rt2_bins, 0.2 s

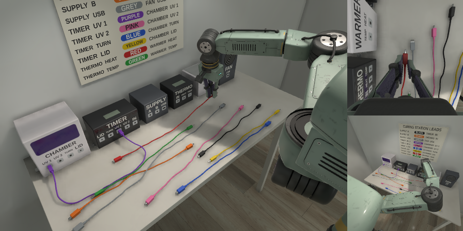R 707 -249 87, 2 -20 -98, -100 -10 0, 11. Base. Camera 156 394 647, 61 -48 -63, -63 -77 -3

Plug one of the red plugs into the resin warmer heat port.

0 126 87 128 127 128 142 255 128 128 128
